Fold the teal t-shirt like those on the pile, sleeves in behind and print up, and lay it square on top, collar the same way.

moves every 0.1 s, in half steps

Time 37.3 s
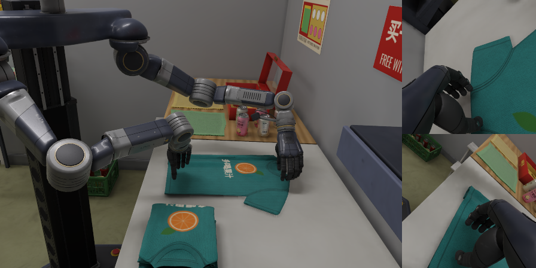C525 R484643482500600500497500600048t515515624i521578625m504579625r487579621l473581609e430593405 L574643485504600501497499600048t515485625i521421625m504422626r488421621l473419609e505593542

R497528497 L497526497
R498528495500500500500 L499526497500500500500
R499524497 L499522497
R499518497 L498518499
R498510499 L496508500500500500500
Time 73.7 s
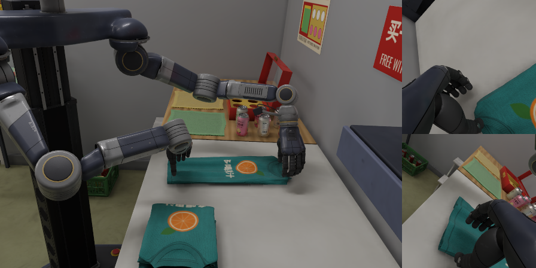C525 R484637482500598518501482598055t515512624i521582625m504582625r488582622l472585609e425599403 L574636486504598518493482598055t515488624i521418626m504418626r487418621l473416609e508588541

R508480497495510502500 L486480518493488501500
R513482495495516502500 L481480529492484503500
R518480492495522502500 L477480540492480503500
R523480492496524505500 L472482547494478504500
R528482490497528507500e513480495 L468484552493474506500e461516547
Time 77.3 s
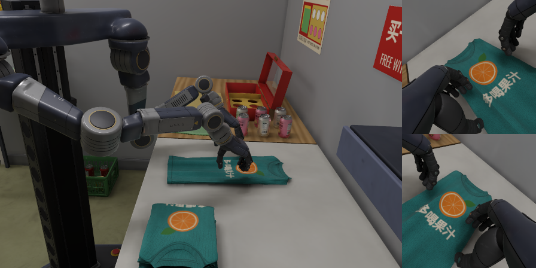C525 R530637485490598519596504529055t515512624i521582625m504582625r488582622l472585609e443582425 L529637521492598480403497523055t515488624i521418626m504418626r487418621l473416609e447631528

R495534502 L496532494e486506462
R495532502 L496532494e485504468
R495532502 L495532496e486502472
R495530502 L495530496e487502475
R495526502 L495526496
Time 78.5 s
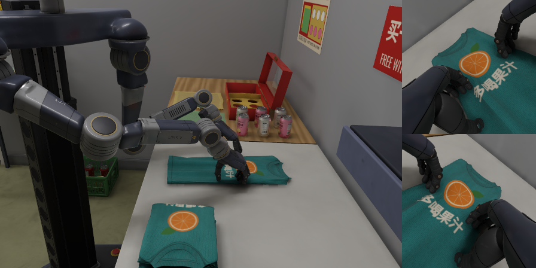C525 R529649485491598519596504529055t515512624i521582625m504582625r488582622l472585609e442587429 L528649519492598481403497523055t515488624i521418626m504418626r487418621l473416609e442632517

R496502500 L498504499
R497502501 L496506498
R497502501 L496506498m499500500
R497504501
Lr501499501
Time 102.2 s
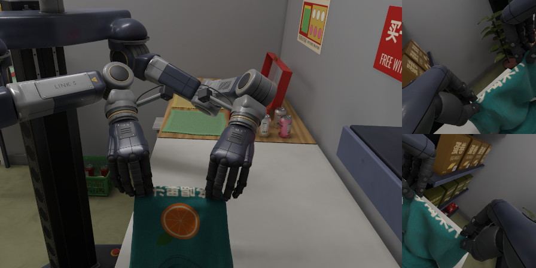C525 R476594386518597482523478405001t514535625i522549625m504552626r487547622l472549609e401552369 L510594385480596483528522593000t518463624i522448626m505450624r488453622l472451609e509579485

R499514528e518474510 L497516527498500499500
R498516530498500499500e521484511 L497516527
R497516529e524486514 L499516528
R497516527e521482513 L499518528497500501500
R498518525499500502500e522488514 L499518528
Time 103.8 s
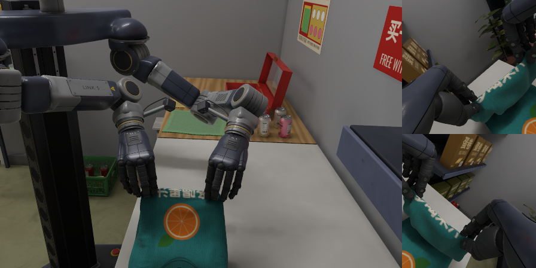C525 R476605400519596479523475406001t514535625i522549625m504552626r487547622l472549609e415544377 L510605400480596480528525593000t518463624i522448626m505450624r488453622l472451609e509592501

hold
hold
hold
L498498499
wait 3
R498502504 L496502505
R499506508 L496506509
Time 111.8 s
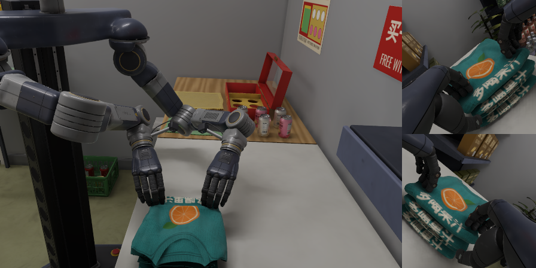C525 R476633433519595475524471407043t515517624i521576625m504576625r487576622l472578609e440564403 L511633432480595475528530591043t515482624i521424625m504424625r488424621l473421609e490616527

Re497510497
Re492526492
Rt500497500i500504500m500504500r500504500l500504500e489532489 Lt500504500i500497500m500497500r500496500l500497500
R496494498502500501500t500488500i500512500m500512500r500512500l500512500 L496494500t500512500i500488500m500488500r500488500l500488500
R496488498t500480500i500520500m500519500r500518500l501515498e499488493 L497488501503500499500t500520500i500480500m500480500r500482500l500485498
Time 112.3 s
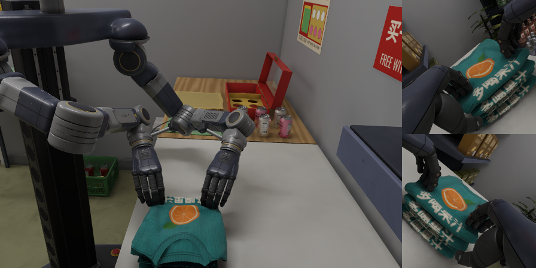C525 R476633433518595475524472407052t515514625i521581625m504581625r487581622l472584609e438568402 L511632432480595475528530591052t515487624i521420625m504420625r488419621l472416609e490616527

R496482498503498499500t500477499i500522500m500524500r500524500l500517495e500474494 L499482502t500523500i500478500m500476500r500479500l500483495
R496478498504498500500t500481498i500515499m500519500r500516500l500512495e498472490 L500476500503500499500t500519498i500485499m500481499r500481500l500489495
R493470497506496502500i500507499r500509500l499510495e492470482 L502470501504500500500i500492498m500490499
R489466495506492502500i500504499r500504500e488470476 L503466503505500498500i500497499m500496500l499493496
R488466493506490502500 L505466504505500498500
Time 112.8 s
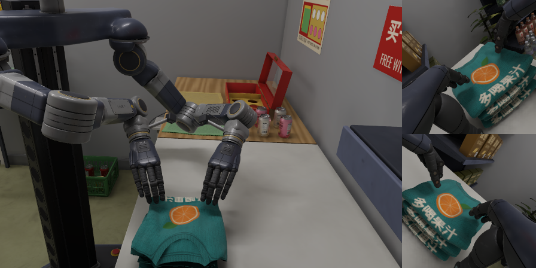C525 R475626432518596480528475407096t515488623i521604625m504606625r487605622l472603603e437561398 L512626433481596479529526592096t515512623i521399626m504394625r488394622l472399604e495612527

R488466493506490502500 L508466506
R484466487506488502500 L511466509504502500500i500498499
R480468481506484502500 L514468512504502500500
R476466475504480502500 L520468515504502500500e523468501
R473466471504478502500 L523468518504504500500
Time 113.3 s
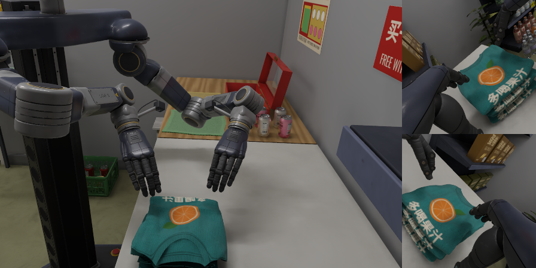C525 R470617428518598487541481411096t515487623i521606624m504606625r487607622l472603603e429553388 L516617436481597483530522593096t515512623i521398625m504393625r488393622l472398603e501606527

R470468468504476502500 L526470520504504500500
R470470464504474502500e422458442 L528472520504504500500
R469472461503472503500 L528472520504506500500
R466476462503472503500 L528472520504506500500
R468480463505472504500 L526474520504504500500
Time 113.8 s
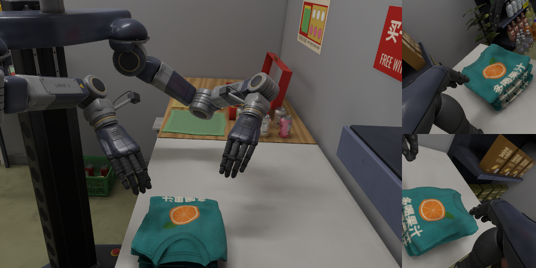C525 R462609418518598495563485424096t515487623i521606624m504606625r487607622l472603603e406543372 L525609441480597488535518592096t515512623i521398625m504393625r488393622l472398603e507598526

R469484461504472506500e384472462 L527476518505504498500
R469488461501472507500 L527478518503504497500
R467488460501470507500e374496480 L530480517503504497500
R468488458501470507500e370524485 L530480517504504495500
R466490456501468509500e374538495 L531480515504504495500
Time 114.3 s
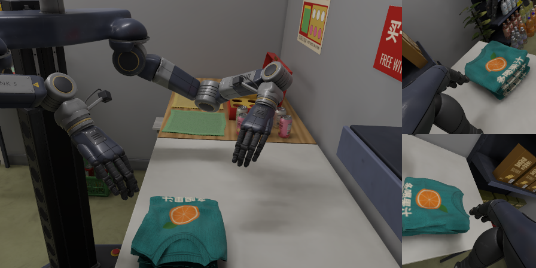C525 R454605407511599502583491444096t515487623i521606624m504606625r487607622l472603603e373541365 L533603446482598492539514591096t515512623i521398625m504393625r488393622l472397603e511590525

R466494451498468510500e385532506 L531482515504504495500
R466494451496468509500e399530514 L531482515502506494500
R470494457496470509500e421520517 L529486514502504494500
R476496464496474509500 L523490512502504494500
R481498473497478507500 L518492510502504494500
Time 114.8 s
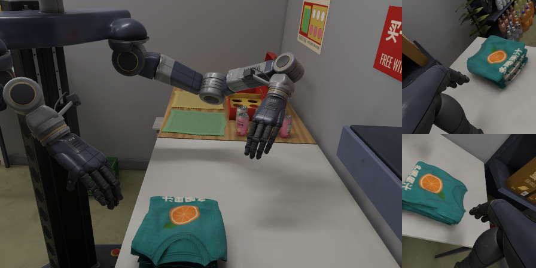C525 R445604395502600501595499470096t515487623i521606624m504606625r487607622l472603603e348546369 L542599450487599496543510590096t515512623i521398625m504393625r488393622l472397603e515583524

R484498480497484503500 L512494507
R490500492497492501500 L505496504
hold
R497500501
hold
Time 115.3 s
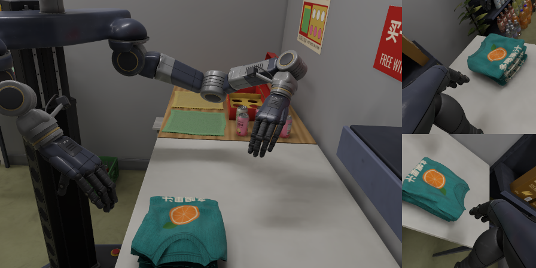C525 R443604393500600500597500477096t515487623i521606624m504606625r487607622l472603603e344546370 L544599451488599496544509589096t515512623i521398625m504393625r488393622l472397603e515581523

hold
hold
hold
hold
hold
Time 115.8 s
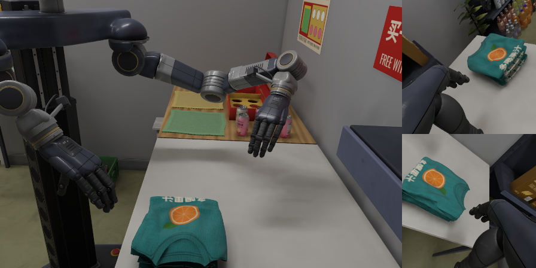C525 R443604392500600500597500477096t515487623i521606624m504606625r487607622l472603603e344546370 L544599451488599496544509589096t515512623i521398625m504393625r488393622l472397603e515581523

hold
hold
hold
hold
hold
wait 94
done
